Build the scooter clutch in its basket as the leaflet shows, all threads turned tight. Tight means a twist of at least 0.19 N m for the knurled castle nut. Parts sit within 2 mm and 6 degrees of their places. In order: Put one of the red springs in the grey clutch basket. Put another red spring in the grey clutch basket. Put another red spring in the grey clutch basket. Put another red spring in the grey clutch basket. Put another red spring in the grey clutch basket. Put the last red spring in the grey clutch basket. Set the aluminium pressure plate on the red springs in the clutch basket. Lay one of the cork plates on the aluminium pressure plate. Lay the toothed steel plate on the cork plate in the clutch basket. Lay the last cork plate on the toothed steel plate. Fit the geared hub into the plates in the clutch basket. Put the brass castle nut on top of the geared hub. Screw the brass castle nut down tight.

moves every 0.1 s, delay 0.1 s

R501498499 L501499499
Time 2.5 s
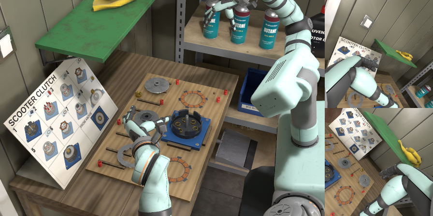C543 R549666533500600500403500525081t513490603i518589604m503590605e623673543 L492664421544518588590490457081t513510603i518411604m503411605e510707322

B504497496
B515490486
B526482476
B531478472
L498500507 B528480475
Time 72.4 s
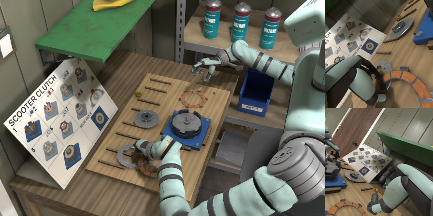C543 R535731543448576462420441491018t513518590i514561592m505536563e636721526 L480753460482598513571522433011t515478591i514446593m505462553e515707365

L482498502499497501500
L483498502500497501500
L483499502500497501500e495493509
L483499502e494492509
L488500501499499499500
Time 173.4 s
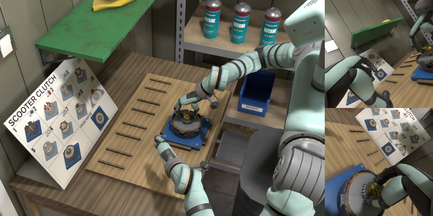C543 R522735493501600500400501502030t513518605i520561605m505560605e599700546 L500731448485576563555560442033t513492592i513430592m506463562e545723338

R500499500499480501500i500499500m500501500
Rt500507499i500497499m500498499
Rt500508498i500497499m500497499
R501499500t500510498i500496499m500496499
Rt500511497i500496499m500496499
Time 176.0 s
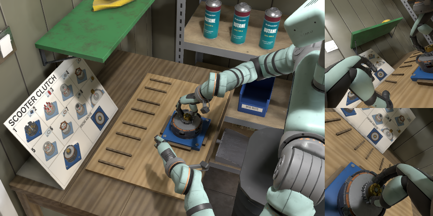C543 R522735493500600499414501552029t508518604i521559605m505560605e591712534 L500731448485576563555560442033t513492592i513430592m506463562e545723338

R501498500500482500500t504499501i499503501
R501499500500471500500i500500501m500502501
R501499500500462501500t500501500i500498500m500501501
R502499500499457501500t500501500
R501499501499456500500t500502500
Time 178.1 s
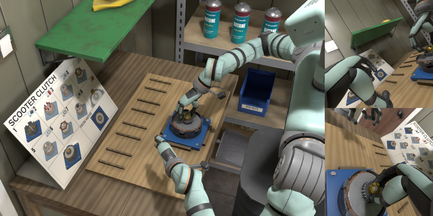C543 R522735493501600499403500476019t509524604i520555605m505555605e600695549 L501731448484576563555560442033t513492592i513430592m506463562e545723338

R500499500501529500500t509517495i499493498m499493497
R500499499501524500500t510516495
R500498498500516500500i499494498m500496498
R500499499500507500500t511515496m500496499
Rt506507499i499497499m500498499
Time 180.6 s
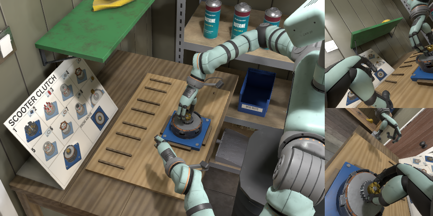C543 R522735494500600499432499426024t513521605i520559605m505555605e597687552 L500731448485576563555560442033t513492592i513430592m506463562e545723338

Rt500510497i499494499m500496498
R501499499500499500500t501511497i499493499m500495498
Rt501512497i499493498m500494498
R501499499500502500500t501513497i499492498
R501499499500509500500t501514496
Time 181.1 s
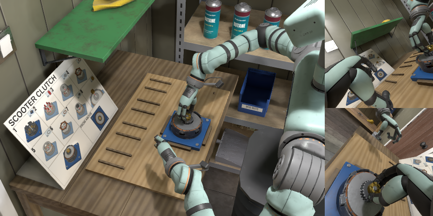C543 R522735494500600499433499426020t513523604i520556605m505554605e597687552 L500731448485576563555560442033t513492592i513430592m506463562e545723338

R501499499500517500500t502516496i499492498m500494498
R501499499501525500500t503517495i499492498e506510497
R501499499501530500500t504518495i499491498m499492497
R500499499500531500500t506518495
R500499499500530500500t508519494i498490497m499491496
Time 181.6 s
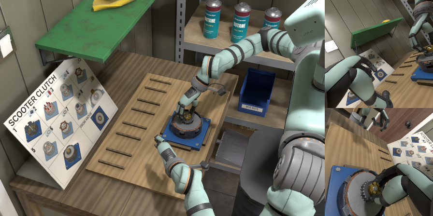C543 R522735494500600500408500460018t508524604i521555605m505554605e600690551 L501731448485576563555560442033t513492592i513430592m506463562e545723338

R500499499500527500500t510516495i498493497m500493497
R500499499500521500500t512515496i497493498m500494498
R501499498500511500500t513514496m500496499
R501499497501504500500t510510498i499495499m500498499
R501499497t503503500i500498500m500500499
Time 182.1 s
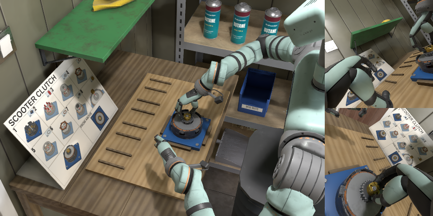C543 R522735494500600499400500495016t507524604i520555605m505552604e598696548 L501731448485576563555560442033t513492592i513430592m506463562e545723338

Rt499499500i501500500m500501500
Rt499499500i500501500m500502500
Rt500498499i500502499m500502500
Rt501498500i500503500m500503500
Rt503495500i500506500m500506500
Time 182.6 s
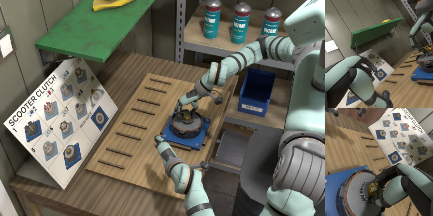C543 R522735494500600500400500496022t505521603i521557605m505555604e598697548 L500731448485576563555560442033t513492592i513430592m506463562e545723338

Rt506494501m500508501
Rt506496501i499505500m500506501
R501497500t504497501i499505500m500504501
R501493500t502494500i500507500m500507500
R502487502499499500500t501497500i500503500m500504500
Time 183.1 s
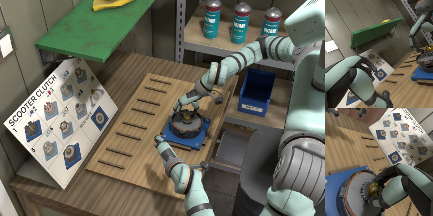C543 R522735494500600500400500496035t511516605i520563605m505562605e598697548 L500731448485576563555560442033t513492592i513430592m506463562e545723338

R505479508497498502500t501492500i500507500m500508500
R509474517494496503500t501490500i500509500m500510500
R514474528491493505500
R517475535489491506500
R519475537487491507500i500502500e552455512
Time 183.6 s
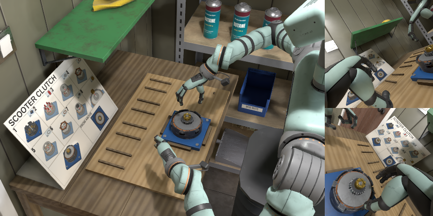C543 R526723503495599489401494487057t512505605i520574605m505574605e608685555 L500731448485576563555560442033t513492592i513430592m506463562e545723338

R518475537487491507500e547453506
R517476537488491507500e537458500
R513478532490493506500
R509484523492495505500
R506491513495497503500
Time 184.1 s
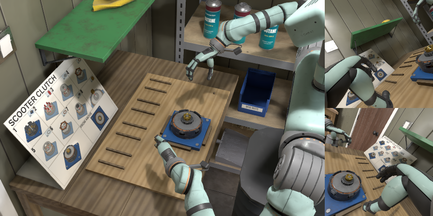C543 R535711521487593467406478475060t513503604i520575605m505575605e631663557 L501731448485576563555560442033t513492592i513430592m506463562e545723338

R504496505
hold
hold
hold
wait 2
R501500498
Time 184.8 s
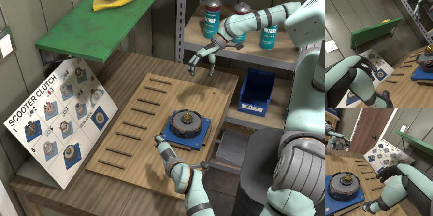C543 R536709524486592463407475474060t513503604i520575605m505575605e634664557 L501731448485576563555560442033t513492592i513430592m506463562e545723338

hold
hold
hold
hold
hold
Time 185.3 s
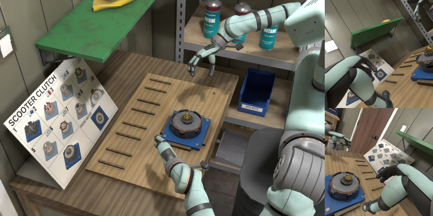C543 R536710524486592463407475474060t513503604i520575605m505575605e634664557 L501731448485576563555560442033t513492592i513430592m506463562e545723338

hold
hold
hold
hold
hold
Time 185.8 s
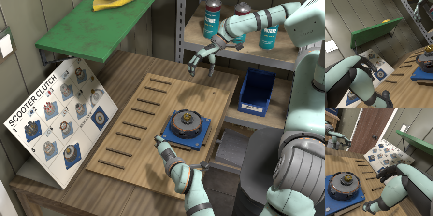C543 R536710524486592463407475474060t513503604i520575605m505575605e634664557 L501731448485576563555560442033t513492592i513430592m506463562e545723338

done
